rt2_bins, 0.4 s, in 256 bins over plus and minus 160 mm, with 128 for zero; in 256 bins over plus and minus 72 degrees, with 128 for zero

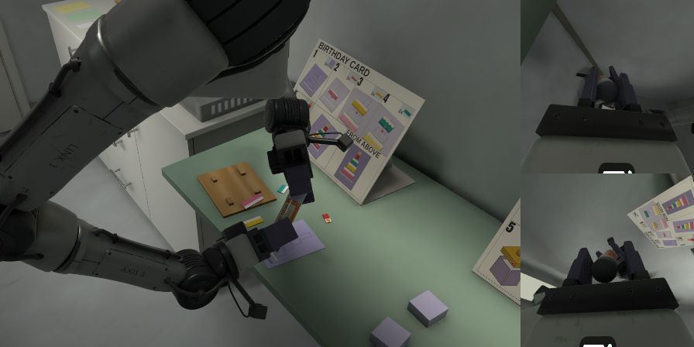R 91 -46 227, 83 55 9, -28 55 -79, 50. L 125 19 266, 18 -92 -35, -19 -38 90, 29. Base. Camera 82 -643 825, -4 79 -62, 100 5 0

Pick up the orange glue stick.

0 129 130 129 128 128 128 228 128 128 128 128 128 128 251 128 128 128
